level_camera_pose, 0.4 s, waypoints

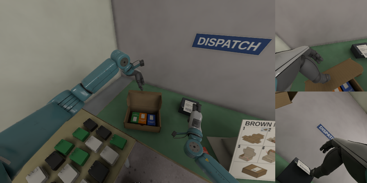R 337 464 344, 41 47 78, 22 -88 41, 74, tips 15 2 125, 21 91 126, 4 91 125. L 28 347 454, 39 89 -25, -14 -21 -97, 52, tips 15 -14 124, 21 -80 125, 4 -80 125. Base. Camera 602, 0 66 76, 100 0 0
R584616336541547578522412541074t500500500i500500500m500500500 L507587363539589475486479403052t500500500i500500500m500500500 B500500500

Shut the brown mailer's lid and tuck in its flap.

R584616336541547578522412541041t500517500i500483500m500481500 L506596356539589475486479403051
